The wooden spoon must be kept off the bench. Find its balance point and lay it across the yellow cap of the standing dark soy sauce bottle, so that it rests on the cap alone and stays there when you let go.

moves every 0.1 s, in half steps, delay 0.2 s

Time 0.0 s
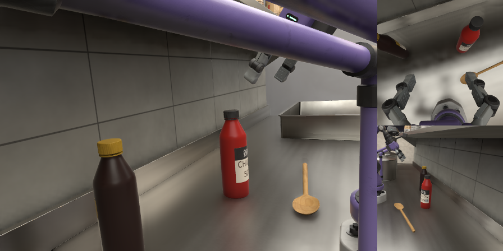C510 R530503360455580539569504572082

hold
R501502504500502500500
R504506507498506501497
R508514514498514501500
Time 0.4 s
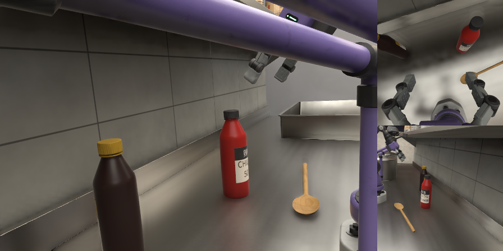C510 R530503360455580539570504571082

R511520526496520501491
R516528539494526502500
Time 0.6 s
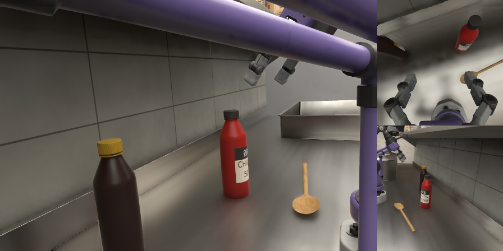C510 R531505362457581540573505568079

R523536548496534501485
R529542555496538501500
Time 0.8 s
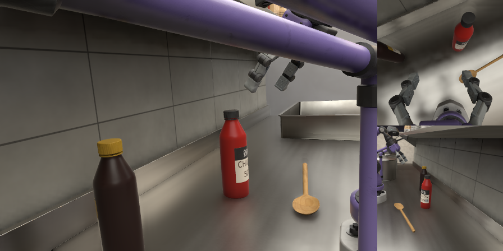C510 R532508366460581543579507561071

R532544558498538499481
R536544561501538496500
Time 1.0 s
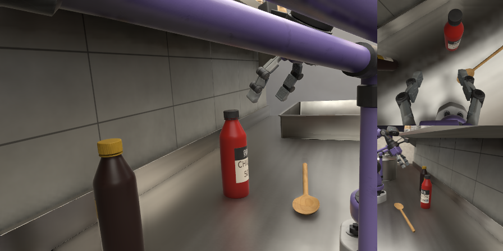C510 R535513372466582546587508549058

R541546564502538493486
R543548563502538491500
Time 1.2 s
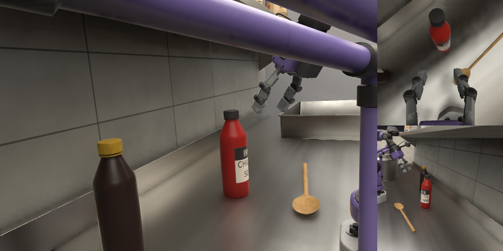C510 R539517378474583550593507536044

R545548563502538491500
R545550563506538490500
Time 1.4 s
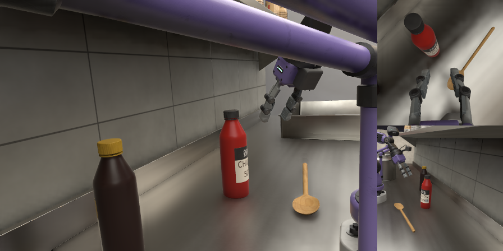C510 R543523385484583553597505523035

R543552561508538490500
R540556558510536491500
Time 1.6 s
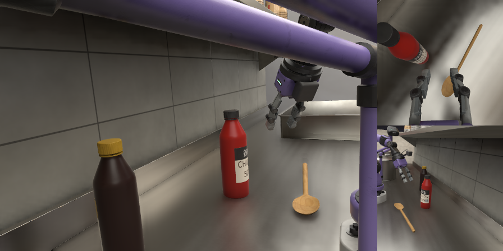C510 R548529392494583556600501509035

R540562558513536493500
R541566554517534494500
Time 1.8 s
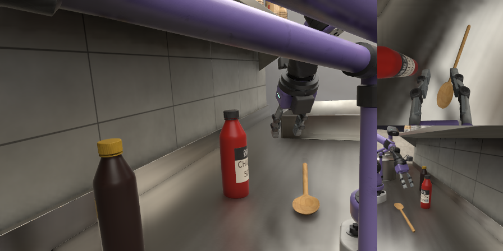C510 R553535399505581558600498495035

R543568547519532495500
R541566539520528499500
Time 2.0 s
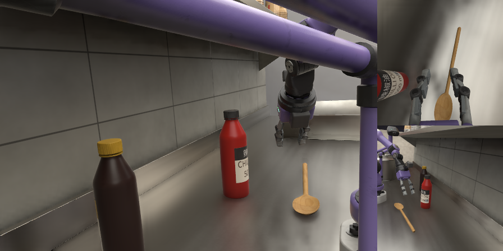C510 R557542405515578561598496482035

R536558528520522499500
R527542518516516500500
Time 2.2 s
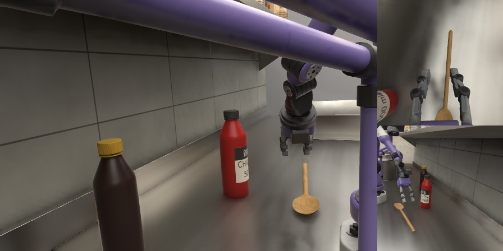C510 R562550409522573564596497471035

R519526510513510501500
R509514504
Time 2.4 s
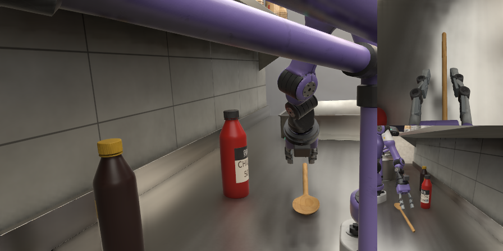C510 R565555411526569567593499465035

R502506501
hold
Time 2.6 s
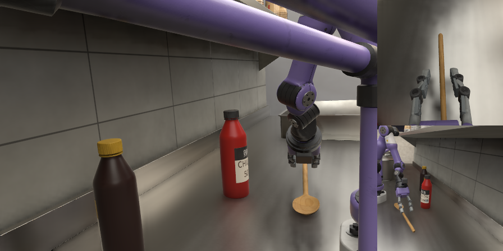C510 R566557412528567569593500463035

R500500500
hold
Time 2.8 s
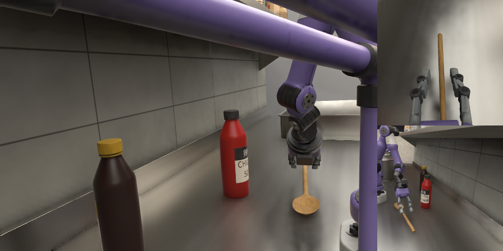C510 R566557412528567569593500463035

R500504500
R502512499
R502522501
R502534501
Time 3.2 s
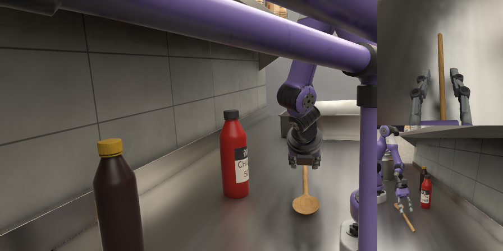C510 R566557412528567569593500463035

R502534499
R501524498
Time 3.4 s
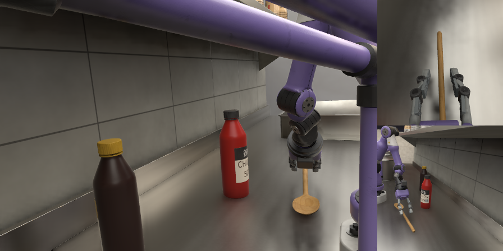C510 R567560412528567569593500463035

R499512498
hold
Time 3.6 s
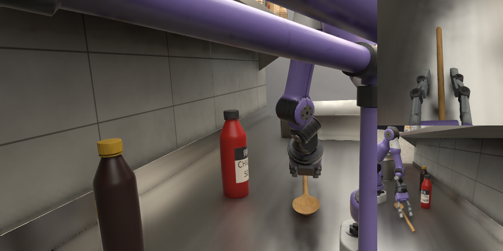C510 R567563412528567569593500463035

hold
R500500500500500500465
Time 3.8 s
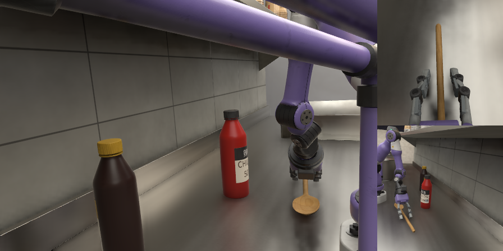C510 R567565412528567569593500463035

hold
hold
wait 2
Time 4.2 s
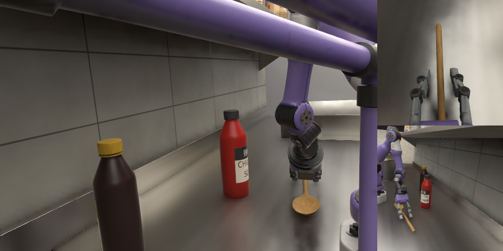C510 R567565412528567569593500463035

hold
hold
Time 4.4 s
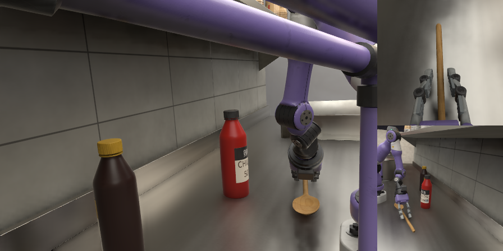C510 R567565412528567569593500463012

hold
R494492502
R487480499
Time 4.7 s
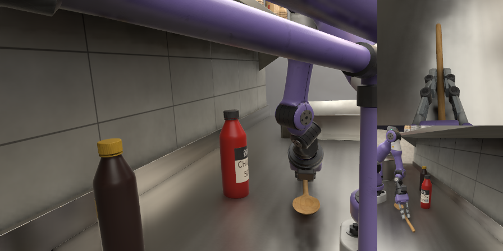C510 R567565412528567569593500463011

R477462498499500498500
R466446494
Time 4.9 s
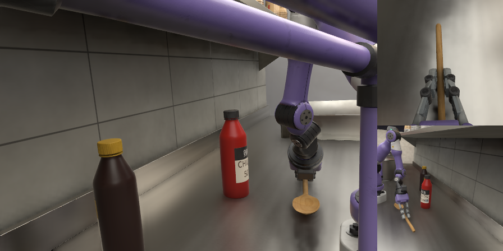C510 R566564412528567569593500463011

R463440491
R466442488498500499500
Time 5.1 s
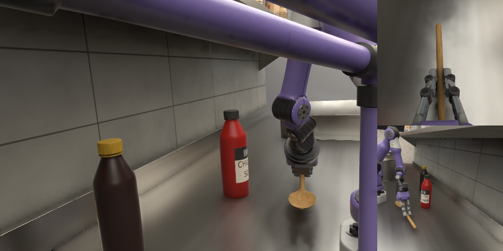C510 R563559411528567569593499463011

R475458490
R484474494500498500500
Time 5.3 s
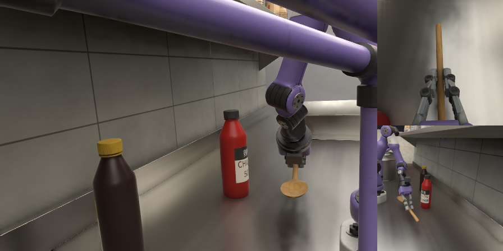C510 R559552410528567569593499463011

R493488496
R498496499
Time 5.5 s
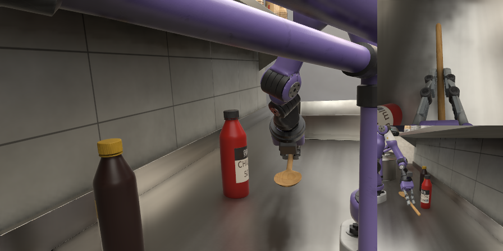C510 R556548409528567568593498463011

hold
hold
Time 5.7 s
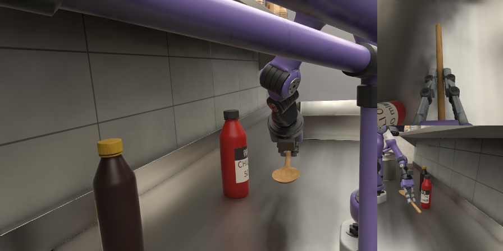C510 R556547409528567568593498464011

R495492497
R490482492500498500500
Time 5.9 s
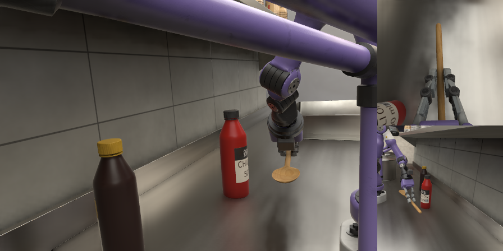C510 R556547409528567568593498464011

R480466485499494498500
R469450477499492498500
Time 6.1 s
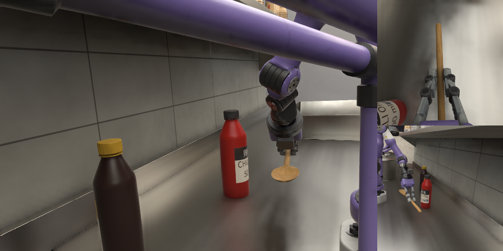C510 R555545408527567569593498464011

R461436469498488499500
R455426462498486499500
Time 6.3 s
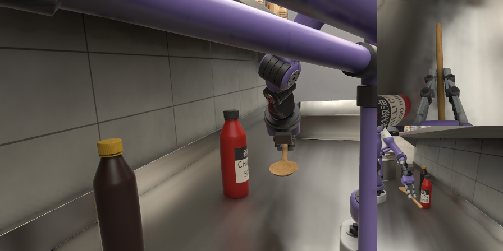C510 R552541406526567569594498466011

R454420456499484498500
R451418455502480499500
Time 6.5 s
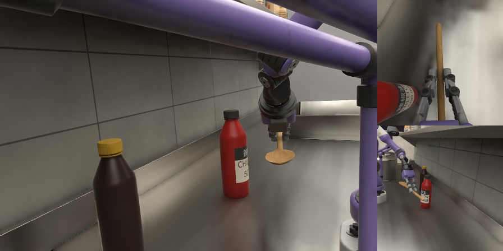C510 R547532401522568570596497472011

R449420453502478499500
R444426452503476497500
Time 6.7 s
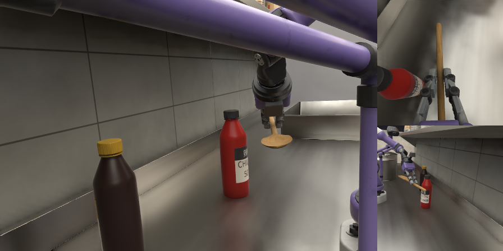C510 R541522396517567572598497480011

R435442447503472497500
R425460443502470499500
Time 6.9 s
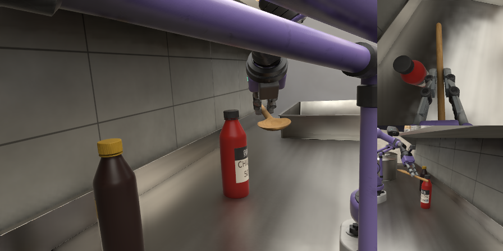C510 R535514390511566574599496489011

R415484443499468498500
R408502447499468496500
